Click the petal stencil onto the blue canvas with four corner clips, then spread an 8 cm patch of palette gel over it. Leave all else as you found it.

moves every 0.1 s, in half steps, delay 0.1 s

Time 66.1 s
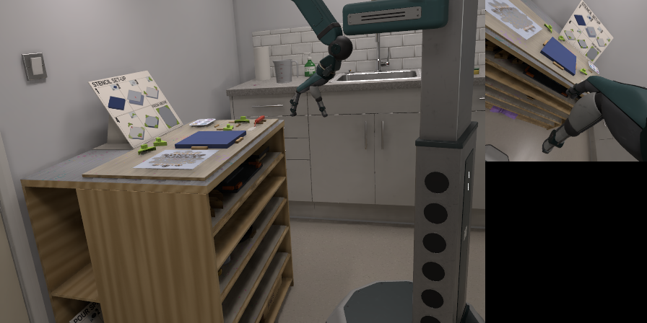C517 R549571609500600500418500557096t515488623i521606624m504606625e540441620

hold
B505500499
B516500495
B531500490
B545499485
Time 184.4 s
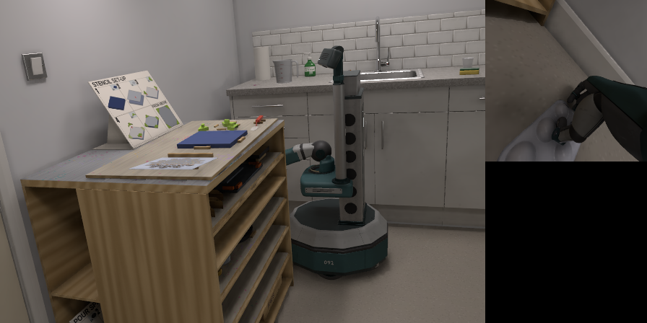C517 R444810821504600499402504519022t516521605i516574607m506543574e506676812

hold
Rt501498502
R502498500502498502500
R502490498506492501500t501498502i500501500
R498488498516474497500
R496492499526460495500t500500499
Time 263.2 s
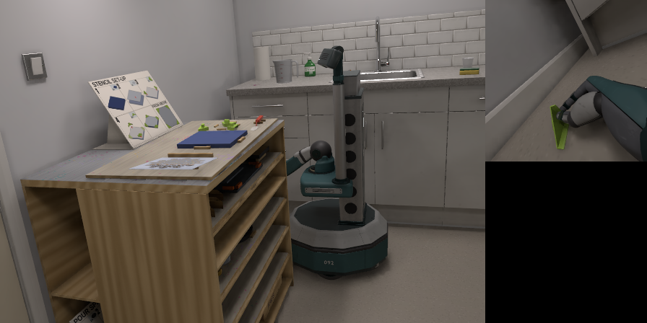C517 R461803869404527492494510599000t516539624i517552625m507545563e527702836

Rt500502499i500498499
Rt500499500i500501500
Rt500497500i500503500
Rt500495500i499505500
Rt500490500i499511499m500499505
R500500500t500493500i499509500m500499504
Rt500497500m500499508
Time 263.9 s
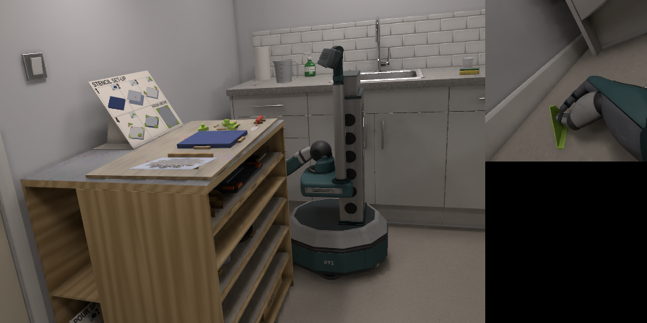C517 R461803869404527492494510599002t515534624i516557625m507545564e527702836

Rm500500504
Rm500501504
R502498500m500500502
R515494501500502500500m500500502
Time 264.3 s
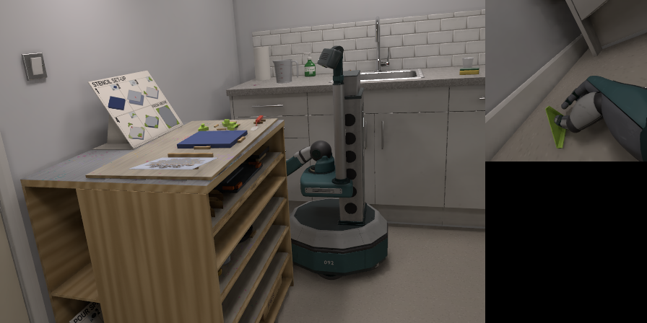C517 R461803869404527492494510599008t516530624i516564625m507544570e527702836

R527490503500504498500t500499500i500501500m499500502
R533480504501502494500m499500502
R529466503506500487500t500496500i500504500
R521450502509496470500m500500501
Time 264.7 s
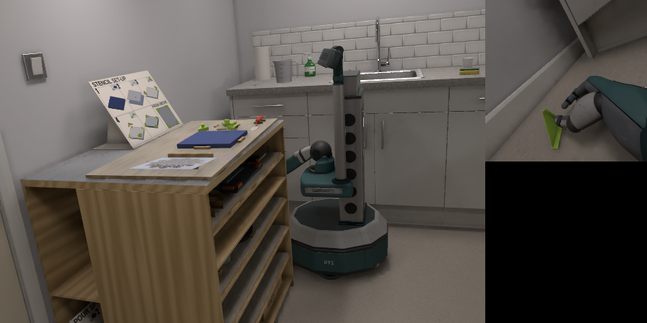C517 R466801870405529494496510599009t516530624i516564625m506544573e526698839

R511438502512488457500t500495500i500504500m500500501
R500442500515482448500
R493456497516474444500t500497500i500503500
R489466494515470442500i499502500
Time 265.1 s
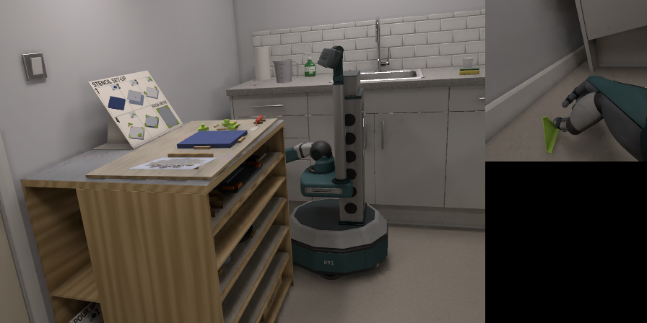C517 R470791870417554491491503600016t515525624i516568625m506544574e520676845

R486472492513466442500t500498500i499502500
R482478493512462445500
R483480495510460447500t500498500i500502500
R483484495509458449500
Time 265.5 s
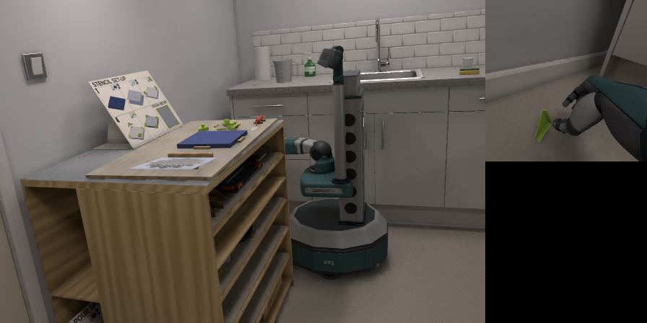C517 R469786869449584482468501595019t515523624i515570625m506544574e518657845

R481484496507456452500t500498500i500502500
R480488494506454454500
R480488494504452456500t500498500i500502500
R483490495502450457500
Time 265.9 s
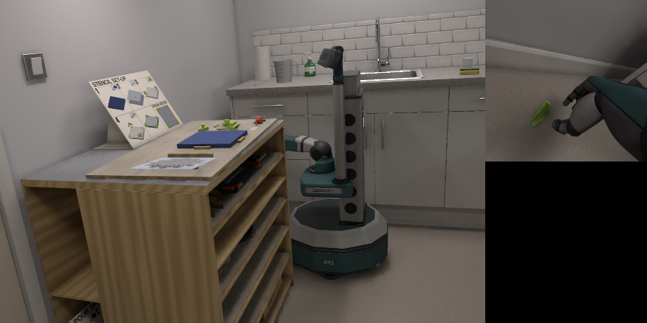C517 R467784868487596477442512581021t515521624i515572625m506544574e518648843

R485494495500450459500
R484504493497450462500t500499501
R486514492496456468500
R493510495496472480500
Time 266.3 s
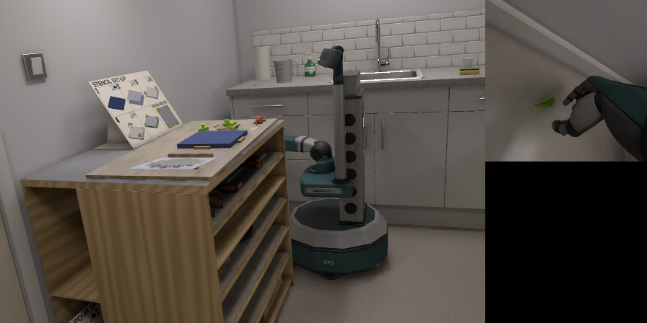C517 R465783867524595479423532556024t515520624i515574625m506544574e516649840

R498504498
hold
hold
hold
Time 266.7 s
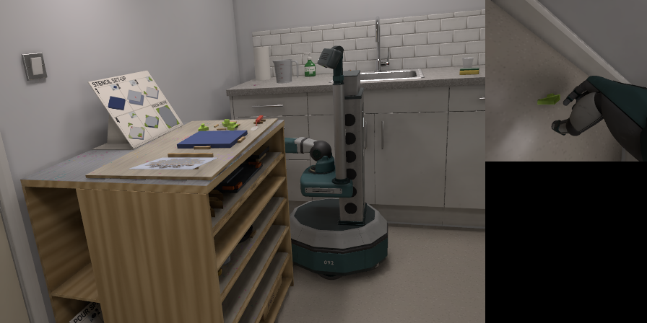C517 R464784866535592481420540545024t515519625i515574625m506544574e515653840

R491512498
R483522495
R481526496
R485524497
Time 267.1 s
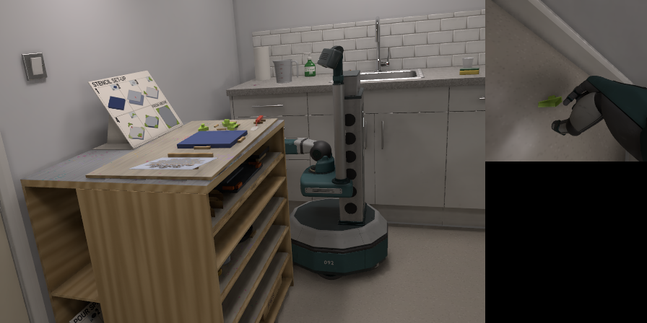C517 R461788866535592481420540545024t515519625i515574625m506544574e514658839

R491522498
R500518500
R511510502
R519504504
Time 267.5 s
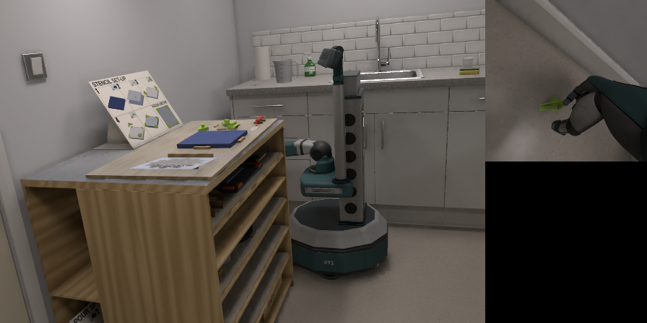C517 R461791866534592481420539545023t515519625i516573625m506544574e514662839

R523504504
R523504504i499503501
R523502504
R523504504500500500500i499504501
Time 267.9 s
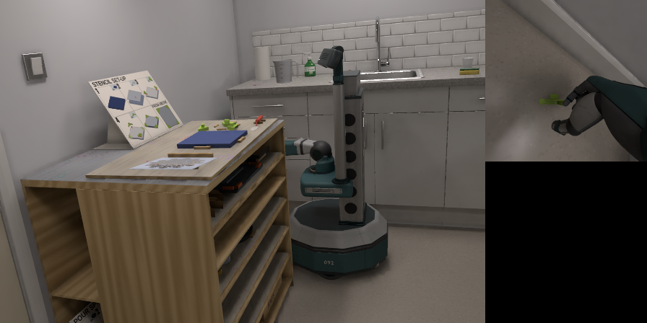C517 R465792866534592481420539546023t515519625i515572625m506544574e515660840

R525506503i499504500
R523506506i500502500
R522506506500500500500i500499500
R521508504
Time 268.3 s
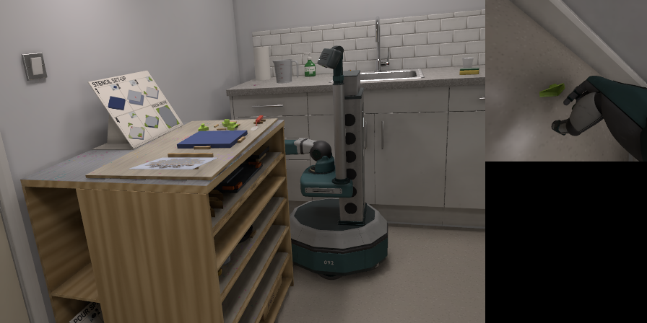C517 R470793867534592482420539546025t515519625i515576626m506544574e516658841

R521510504
R519510504500500500500
R519502503
R513492504502500502500t500501500i500498500
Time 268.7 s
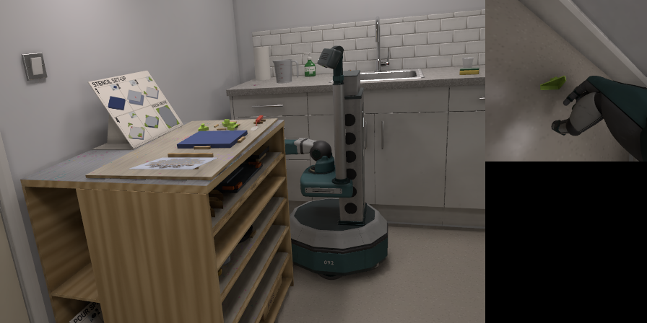C517 R474795868535592482420539546025t515519625i515575626m506544574e517658843

R494480499509502515500
R474478493516506530500t500502499i500497499
R457486488521510545500t500506499i500493499m500500499
R453498489522510551500t500501500i500498500m501500500
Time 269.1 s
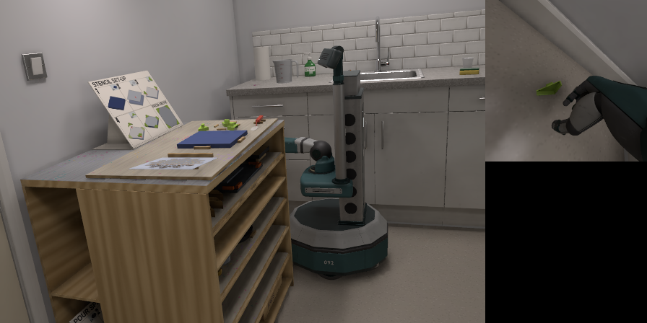C517 R471791868520597489417523551022t515521624i515572625m506544574e517654843

R470502491515506534500t500504500i500496500m500500499
R487502496505502513500t500499500i500501500m500500501
R496500499501502504500
Rt500499500
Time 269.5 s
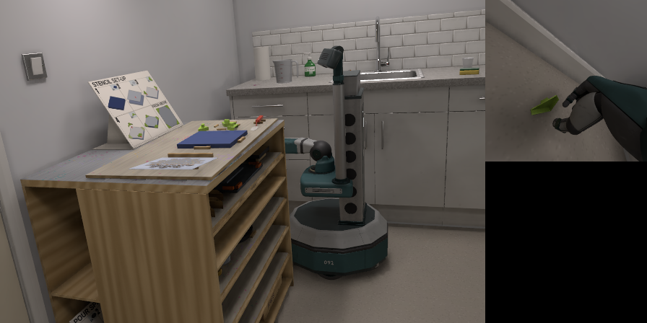C517 R465791867500600497417502555018t515524624i515569625m506543574e515655840

hold
hold
R494490501500498500500t500488500i500513500
R489480504502498500500t500476500i500524500
R483484505502498502500t500474500i500526500
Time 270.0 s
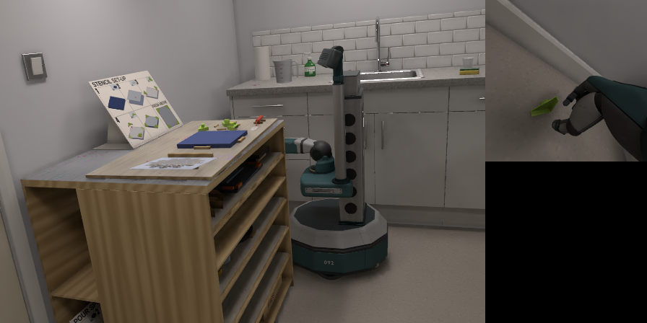C517 R464790867500600497417502555027t515518624i515577626m506543574e515655840

R481494506502498502500t500481500
R479502506502498502500
R479502506502496502500i500502500
R479502506502496502500
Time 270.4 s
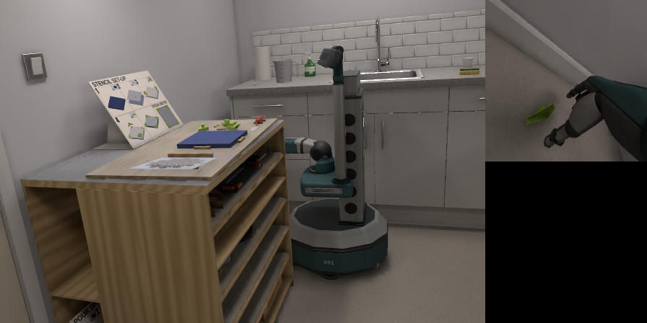C517 R460789868499600498416500554062t515494625i515599625m506543574e515654840

R477500506503498504500
R479502506503498504500
R479502506502498502500
R479500506502496502500
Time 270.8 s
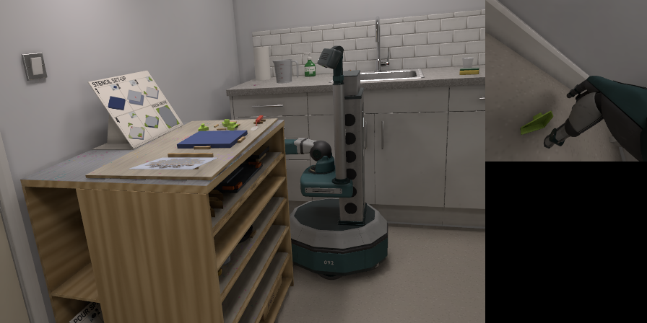C517 R455789870497600500415497552062t515494625i515599626m506543574e515657839

R477500508
R479502508503498504500
R479502506503498504500
R479500506505496503500
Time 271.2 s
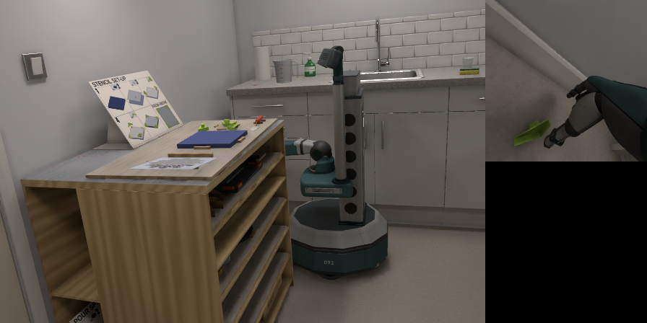C517 R450790871496600502414495551062t515494625i515599626m506543574e514660839

R479500506
R479502506502498502500
R479502508502498502500
R479502508502498502500
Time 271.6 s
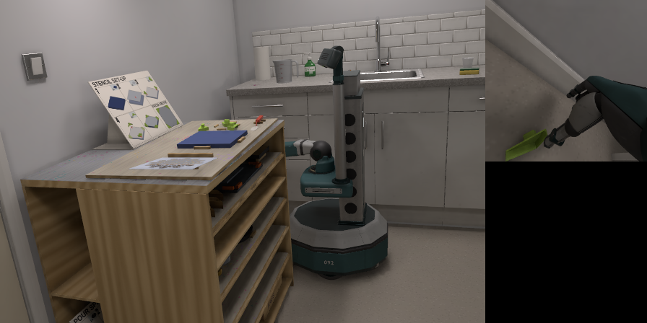C517 R446790873495600504413493549062t515494625i515599626m506543574e514663838

R481500506502498502500
R487500505502498502500
hold
R500500500
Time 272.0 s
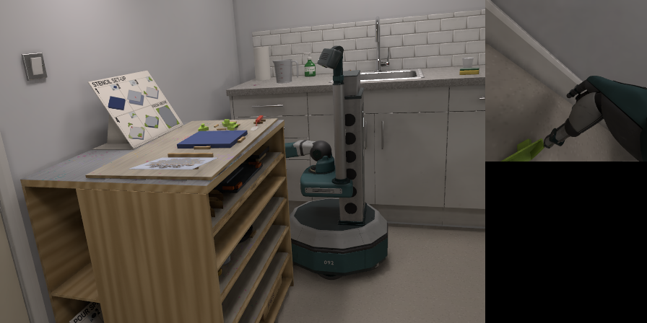C517 R442790874494600506412492547062t515494625i515599626m506543574e514665838

hold
hold
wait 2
R500506502
R502514502
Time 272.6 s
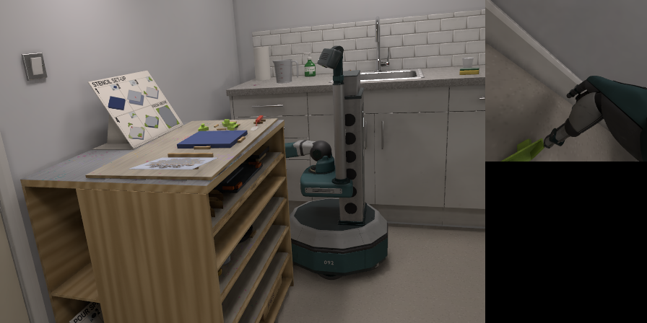C517 R443790874493600506412492547062t515494625i515599626m506543574e514665838

R504518501
R504516501
R507508503500502502500
R511504504
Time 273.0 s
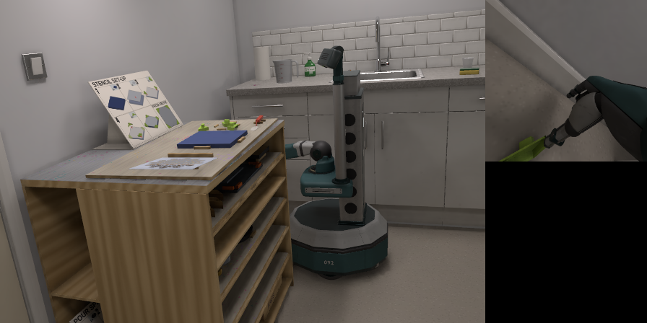C517 R443793875493600506412492547062t515494625i515599626m506543574e514668838

R511504504500502500500t500501500
R511504504
R511504504
R513502502500502500500
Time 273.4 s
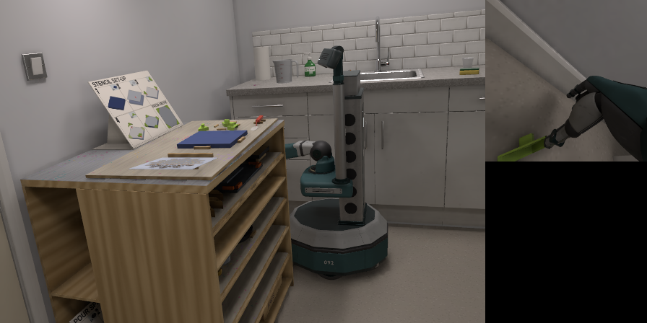C517 R445793875494600506413492549063t514494624i515599626m506543574e515668839

R513502502t501502500
R511502502
R507502503
hold
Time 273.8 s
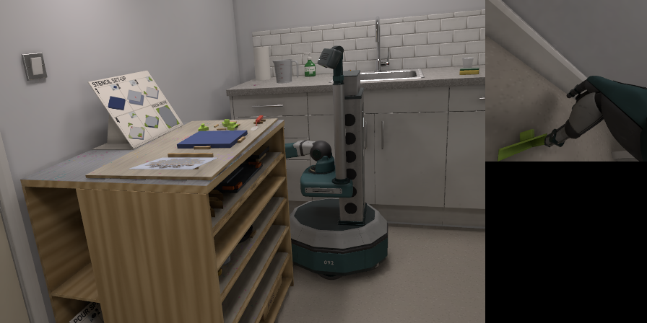C517 R448793876494600506413492549061t515496624i515599626m506543574e515667839

hold
Rt501499500
hold
hold
hold
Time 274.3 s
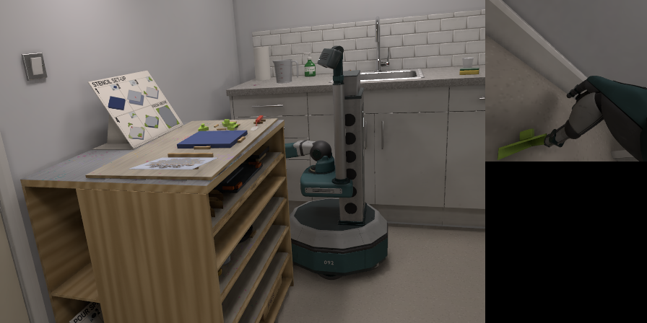C517 R448793876494600506413492549061t516495624i515599626m506543574e515667840

hold
R507502503500502502500
R515502505t499500500
R520504506500502500500
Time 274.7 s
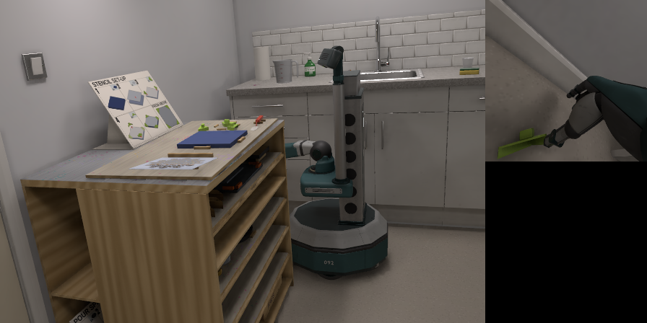C517 R449793876493600506414491550062t516494624i515599626m506543574e515667840

R518506507500502500500
R518506507
R518506507500502502500
R518508507500504502500
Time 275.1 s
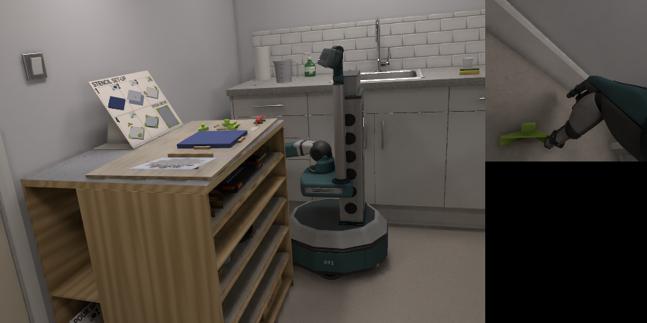C517 R453794878494600506415492551063t514493624i515599626m506543574e516666841

R518510507t501502501
R516510507500502500500t502502501
R516510507500502500500
R516512507t503503501
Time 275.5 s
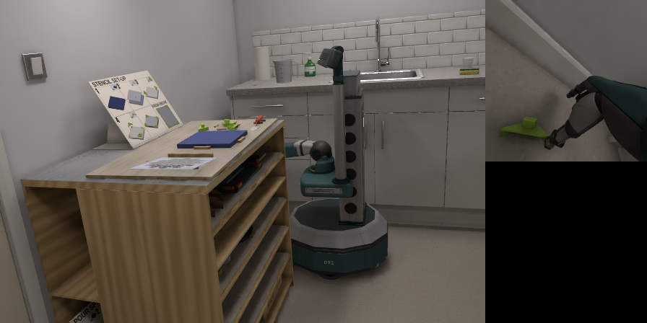C517 R456796879494600506416492553063t514493624i515599626m506543574e517666842

R516510507500502500500t502502501
R517492505500502500500t501505501i500495501m500500499
R516474499500502500500t499505501i500494501m500500497
R514474487500498498500t499506501i500493502
